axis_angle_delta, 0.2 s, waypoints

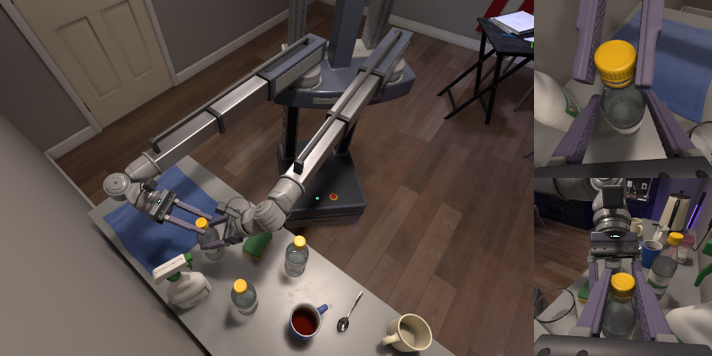R 696 -544 213, 37 87 -32, 92 -39 0, 31. L 693 -549 136, -14 -75 -65, -98 19 0, 61. Camera 1027 -389 868, -58 3 -81, 8 100 -2

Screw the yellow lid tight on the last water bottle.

right position: 0.0 0.1 0.0; rotation: 0.38 -0.70 0.60 0.1; gripper: 2.5
left position: 0.1 0.0 0.0; rotation: 0.00 0.83 0.56 0.1; gripper: 5.1
